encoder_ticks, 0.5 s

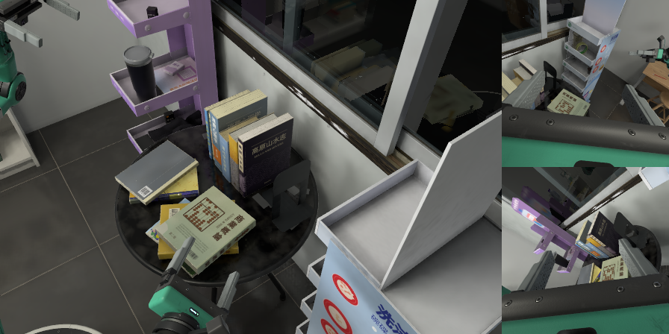R joints 23 76 6 131 -91 40 48, 522 -298 445, 77 62 -14, 42 -67 -62, 92. L joints 86 48 -16 106 -77 89 13, 494 251 635, 52 -78 -34, -82 -57 6, 110. Torso joints 501. Camera 373 -647 1118, 37 55 -75, 83 -56 -1
2311,2912,2122,3539,1008,2500,2599,92,3030,2594,1867,3259,1166,3056,2192,110,501

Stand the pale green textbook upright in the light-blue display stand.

2390,2741,1889,3491,920,2461,2649,83,3030,2595,1867,3260,1167,3056,2193,110,501
